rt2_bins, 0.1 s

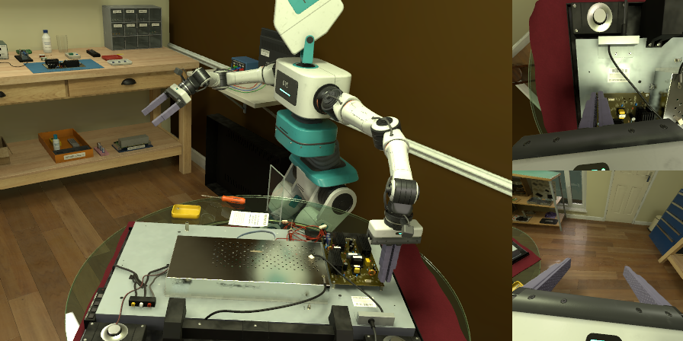R 648 -157 267, 81 11 -57, 13 -99 0, 128. L 185 820 115, 0 0 -100, 98 -22 0, 5. Base. Camera 923 1664 888, -34 -84 -42, -94 35 6

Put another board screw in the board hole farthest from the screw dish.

0 128 128 128 128 128 128 0 128 128 125 128 128 128 255 128 128 128
